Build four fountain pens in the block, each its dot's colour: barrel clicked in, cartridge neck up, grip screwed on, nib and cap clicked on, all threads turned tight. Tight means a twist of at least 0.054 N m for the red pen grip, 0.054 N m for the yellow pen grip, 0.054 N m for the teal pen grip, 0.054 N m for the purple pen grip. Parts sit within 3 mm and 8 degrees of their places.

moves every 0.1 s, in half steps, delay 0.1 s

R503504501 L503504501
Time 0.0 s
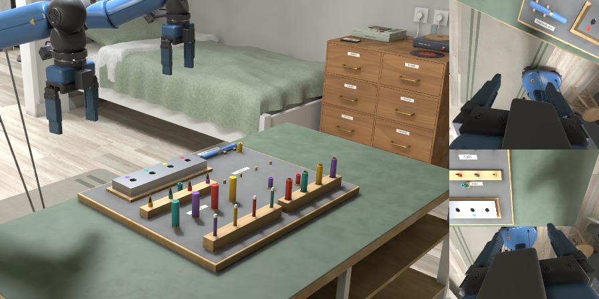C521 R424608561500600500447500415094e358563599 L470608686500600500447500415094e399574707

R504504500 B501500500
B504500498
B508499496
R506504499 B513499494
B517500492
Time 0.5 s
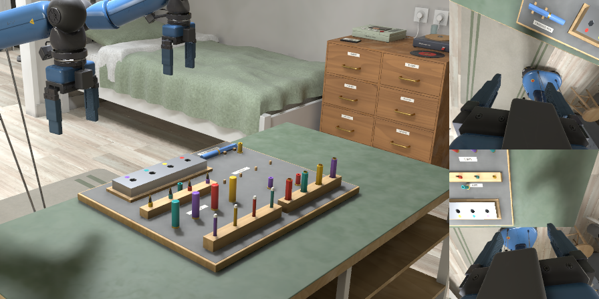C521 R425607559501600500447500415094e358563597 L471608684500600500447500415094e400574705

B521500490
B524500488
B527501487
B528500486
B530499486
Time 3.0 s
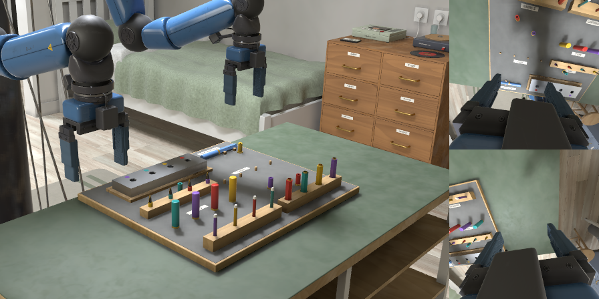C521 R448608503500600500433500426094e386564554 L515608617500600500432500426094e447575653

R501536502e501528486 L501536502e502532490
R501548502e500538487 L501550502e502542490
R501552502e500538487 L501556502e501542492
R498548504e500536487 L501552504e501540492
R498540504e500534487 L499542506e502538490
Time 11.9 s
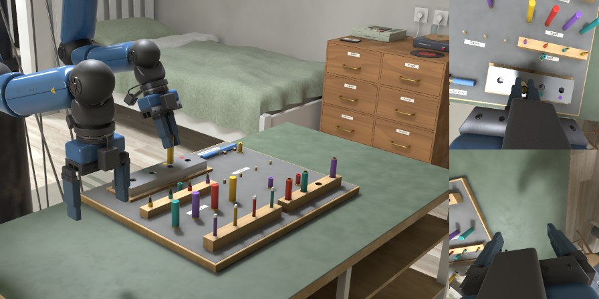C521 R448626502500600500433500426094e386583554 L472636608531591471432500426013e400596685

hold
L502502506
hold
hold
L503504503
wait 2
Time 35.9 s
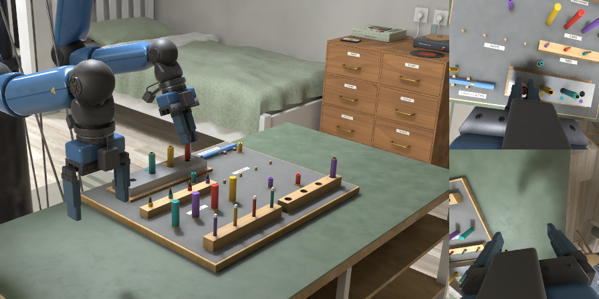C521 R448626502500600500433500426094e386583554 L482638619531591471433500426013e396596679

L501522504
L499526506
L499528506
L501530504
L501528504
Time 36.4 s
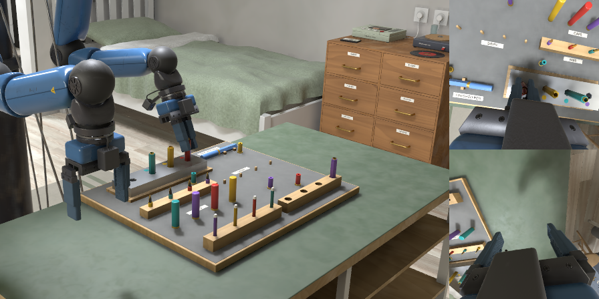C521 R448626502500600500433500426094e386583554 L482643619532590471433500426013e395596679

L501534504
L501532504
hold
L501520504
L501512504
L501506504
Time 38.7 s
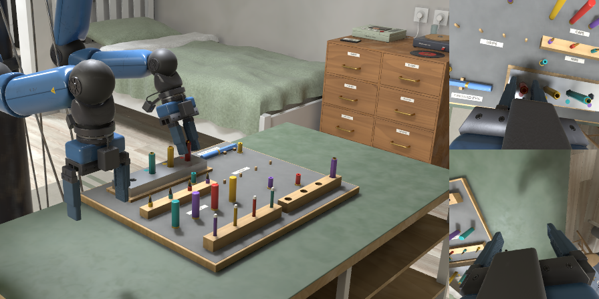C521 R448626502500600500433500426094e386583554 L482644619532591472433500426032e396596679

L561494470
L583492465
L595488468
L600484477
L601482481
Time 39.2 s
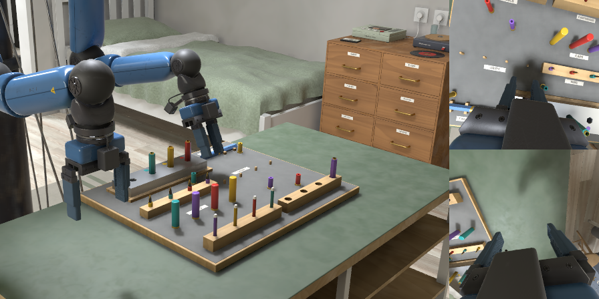C521 R448626502500600500433500426094e386583554 L500642610531591472433500426032e413599669

L599482486
L602482489
L602482489
L603484490
L602484491
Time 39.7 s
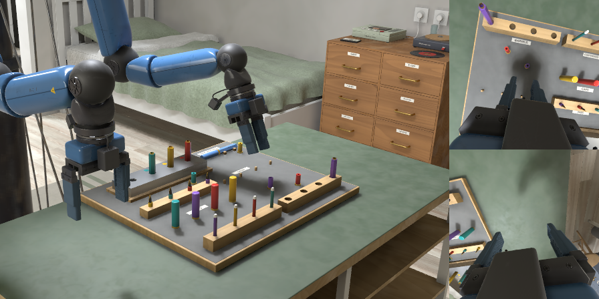C521 R448626502500600500433500426094e386583554 L528636605531591471433500426032e438597657

L603486493
L603488493
L603490496
L598494497
L590504496
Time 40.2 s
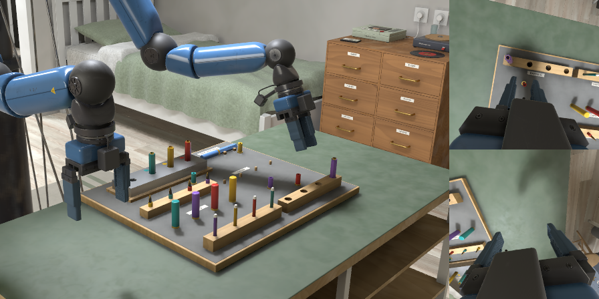C521 R448626502500600500433500426094e386583554 L556633602531591472432500426032e464585650

L571512498
L541518500
L518518503
hold
L500504503
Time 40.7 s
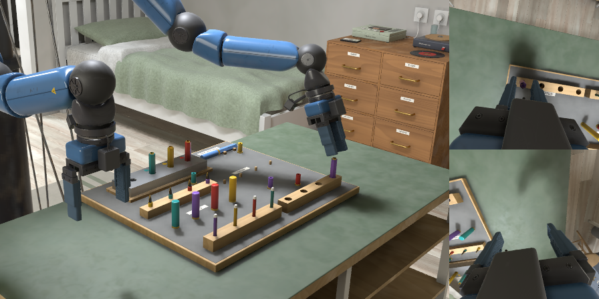C521 R448627502500600500433500426094e386583554 L572635601531591472433500426032e479572646

hold
hold
hold
hold
hold
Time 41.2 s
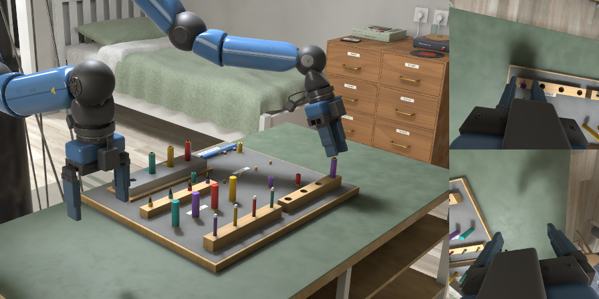C521 R448626502500600500433500426094e386583554 L572636601531591472433500426032e479572646

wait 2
L498518501
L498534501
L498542501
L500542503
L500532503
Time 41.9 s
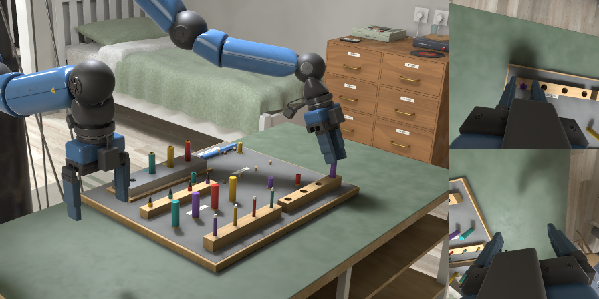C521 R448626502500600500433500426094e386583554 L572641601531591472433500426032e480571646

L500518503
hold
hold
L500502503500500500468
hold
hold
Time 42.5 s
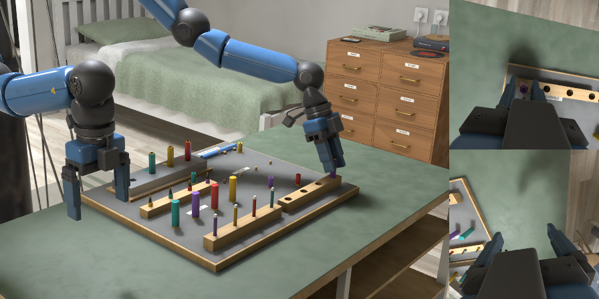C521 R448626502500600500433500426094e386583554 L572646601532591472433500426032e482570645

hold
hold
hold
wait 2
L501504502
hold
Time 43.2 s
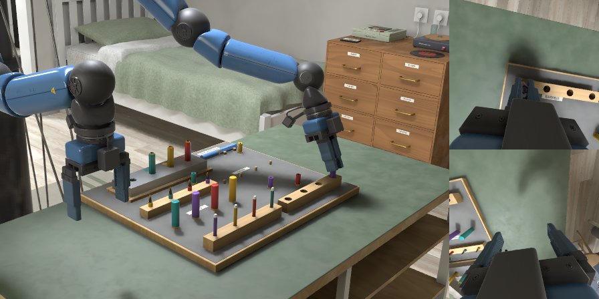C521 R448626502500600500433500426094e386583554 L572646601532591472433500426013e482570645

hold
hold
hold
L500488503498500501500
L500470503
L501450504
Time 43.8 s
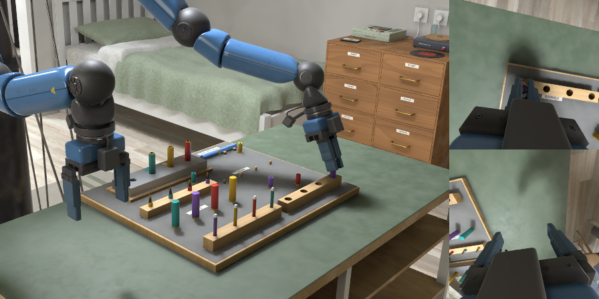C521 R448626502500600500433500426094e386583554 L572645601531591471433500426013e481570645

L495442504
L474450500
L447464495
L421476492
L403484489
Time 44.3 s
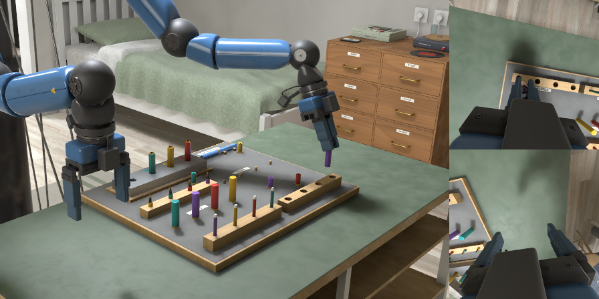C521 R448626502500600500433500426094e386583554 L566632600531591471433500426013e473578647

L396490490
L393492490
L393494490
L395498488
L395500488
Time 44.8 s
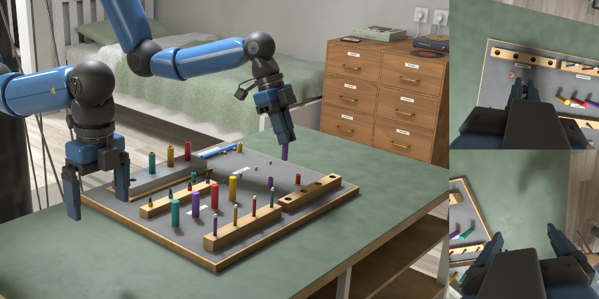C521 R448626502500600500432500426094e386583554 L538627597532590471433500426013e450592651

L393500490
L393502490
L395504488
L396504490
L394504491
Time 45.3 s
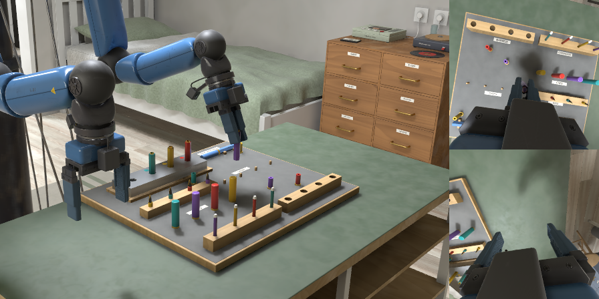C521 R448626502500600500433500426094e386583554 L510627593532590472433500426013e430598658

L394508491
L396508490
L396510490
L396512490
L397516489
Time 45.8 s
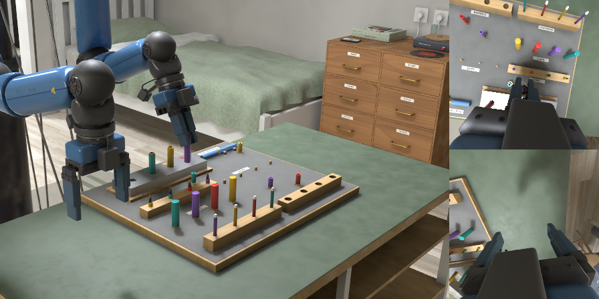C521 R448626502500600500433500426094e386583554 L480628590532590472433500426013e415600669

L400520489
L410524491
L424526493
L451528497
L476524499
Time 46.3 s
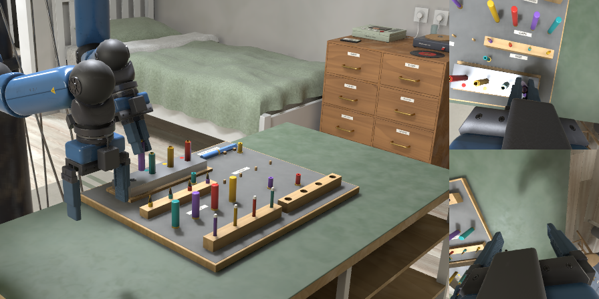C521 R448626502500600500433500426094e386583554 L455633586532590471433500426013e413598681

L491516502
hold
hold
L501502502
hold
hold
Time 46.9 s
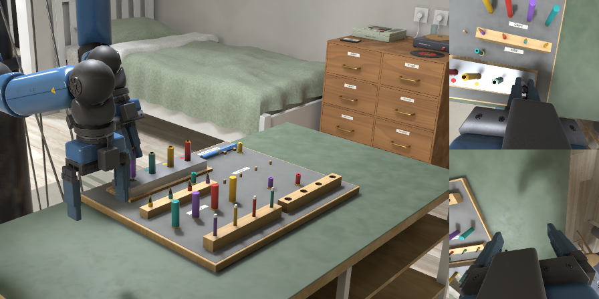C521 R448626502500600500433500426094e386583554 L451636586531591471433500426013e413598682

hold
L501506504
L502512506
L502516506
L501518504
L500522503
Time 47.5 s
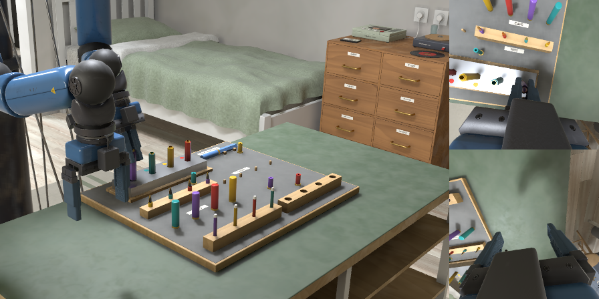C521 R448626502500600500433500426094e386583554 L452638586531591471433500426013e413598682

L500526503
L500526503
L500528503
L501528504
L503532503
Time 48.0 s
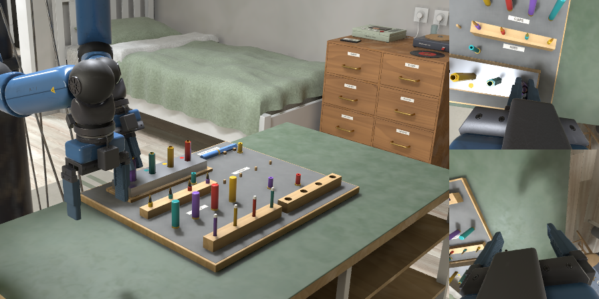C521 R448626503500600500433500426094e386583554 L451643586532590471433500426013e413598683

L503528503
hold
L503520503
L503512503
L501506504
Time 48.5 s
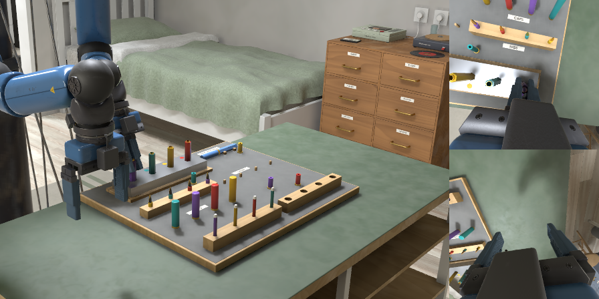C521 R447626503500600500433500426094e386583554 L452644586532590471433500426013e413598683

L500500503
L500498503
hold
hold
L498500504
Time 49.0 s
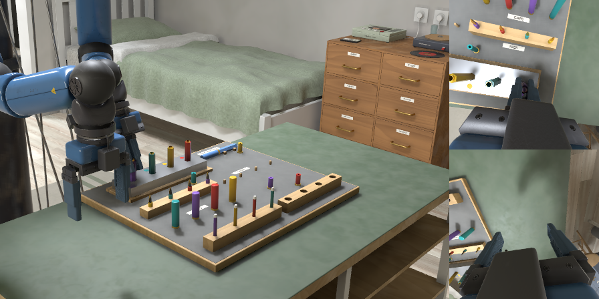C521 R448626502500600500432500426094e386583554 L452644586531591471433500426013e413598683

hold
hold
hold
L498500504500500500519
hold
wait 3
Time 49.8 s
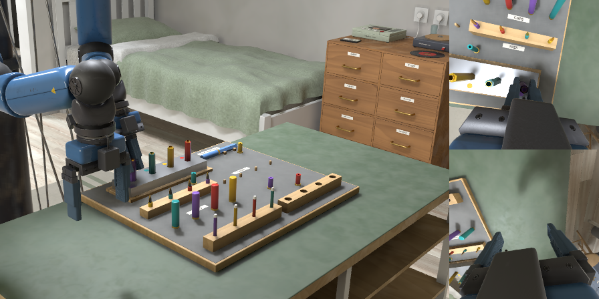C521 R448626502500600500433500426094e386583554 L451644586532590471433500426027e413598683

hold
L507502499
L518502490
L531498475
L548496455
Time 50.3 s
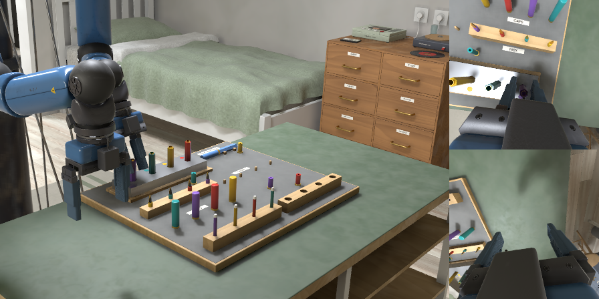C521 R448626503500600500433500426094e386583554 L454644584531590471433500426032e413598682

L560492438500500500490
L564486429
L564482427
L563482425
L563482425
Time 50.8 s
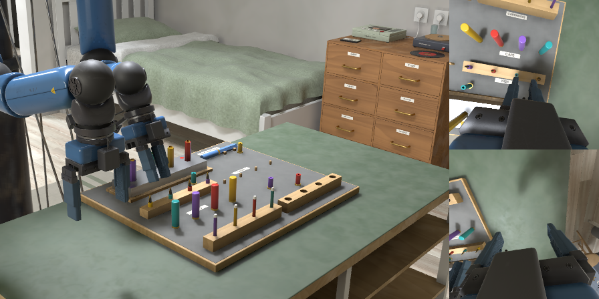C521 R448626502500600500433500426094e386583554 L470640565531591472433500426022e420599661

L563480425
L560480425
L559482423
L560484422498500501500
L559488420
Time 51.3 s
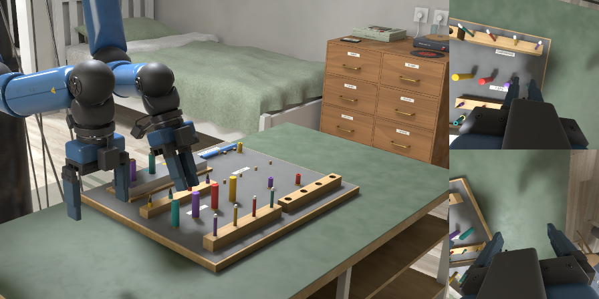C521 R448626502500600500433500426094e386583554 L487635544531591472433500426022e432593637

L556494426
L549502437
L537510451
L521518475
L508518494
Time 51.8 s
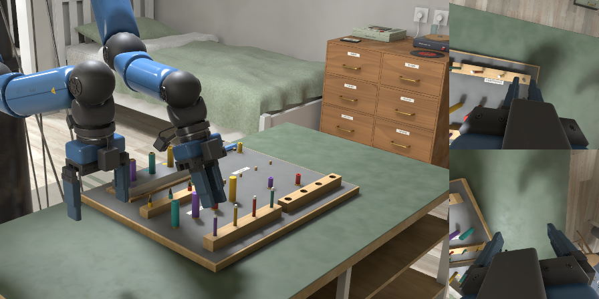C521 R448626502500600500433500426094e386583554 L500635525531591472433500426022e444580617

hold
hold
hold
hold
hold
L498510501
